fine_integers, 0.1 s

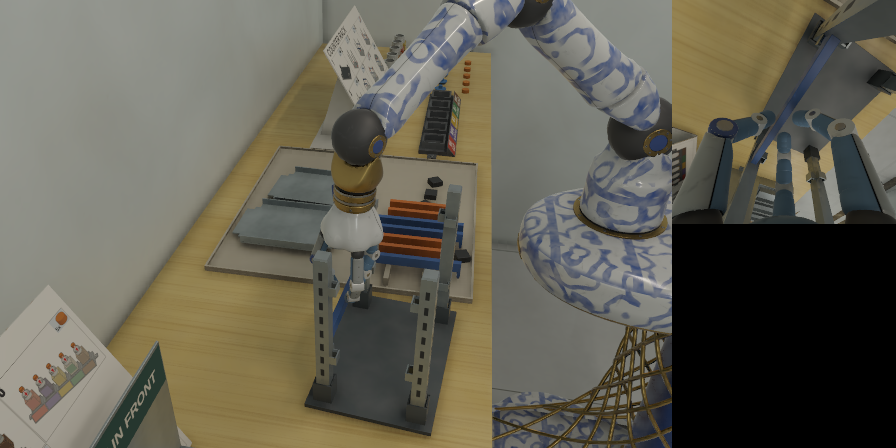R 505 304 135, 6 1 -100, -99 11 -5, 23, tips 0 -20 147, 17 10 147, -17 10 147. Base. Camera 367 1050 749, 17 -82 -55, -98 -20 0
50474,30366,13546,-20652,23000,-442,2332,0,-2005,14668,1688,1003,14655,-1662,979,14677,0,0,0

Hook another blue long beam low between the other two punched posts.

52888,30173,14611,-20668,23019,-421,2373,0,-1958,14695,1713,1037,14654,-1700,979,14675,-1,-5,0
